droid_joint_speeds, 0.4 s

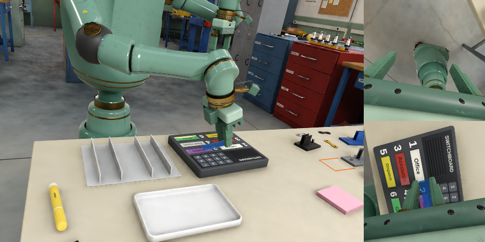R joints 60 28 -54 67 96 -90 -6, 591 -178 61, 12 35 -93, 86 -50 -8, 21. L joints 71 41 -58 126 141 -147 137, 379 172 226, 0 0 -100, 0 -100 0, 110. Torso joints 346. Camera 815 -852 381, -44 82 -38, 85 52 14

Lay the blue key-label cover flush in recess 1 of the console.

[0.12, -0.41, -0.05, -0.37, -0.20, 0.15, 0.04, 0.86, 0.00, 0.00, 0.00, 0.00, 0.00, 0.00, 0.00, 0.00, 0.000]
